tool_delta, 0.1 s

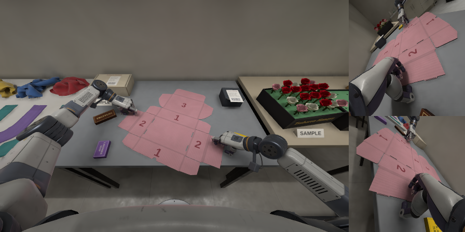R 229 562 263, -14 98 11, -77 -17 62, 28, tips 16 17 106, 16 76 107, 6 44 74, -10 40 66, -21 39 60. L -271 562 482, 17 99 -3, -97 17 15, 27, tips 16 -18 106, 16 -76 107, 6 -44 74, -10 -40 66, -22 -39 59. Base. Head 0 50. Camera 563, 0 76 65, 100 0 0

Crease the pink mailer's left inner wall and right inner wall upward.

R502508502500500500500t500500500i500500500m500500500r500500500l500500500 L503493502500500500499t500500500i499501500m500500500r500500500l500500499 E499500
